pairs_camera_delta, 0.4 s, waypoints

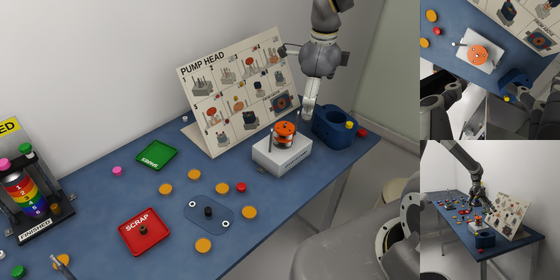R 277 -107 830, 8 72 69, 40 -66 64, 82, tips 0 -62 176, 30 125 157, 0 44 174, -30 125 157. Base. Camera 703, -7 -73 -68

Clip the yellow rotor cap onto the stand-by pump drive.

position x=+55 y=+9 z=+21 rotation rx=+1.3 ry=+16.5 rz=+15.6 grip=-32 thumb thumb_x=+0 thumb_y=+17 thumb_z=-5 index index_x=+0 index_y=-1 index_z=+0 middle middle_x=+0 middle_y=-18 middle_z=-14 ring ring_x=+0 ring_y=+0 ring_z=+1 | base forward=+0 left=+0 turn_left=+0.0
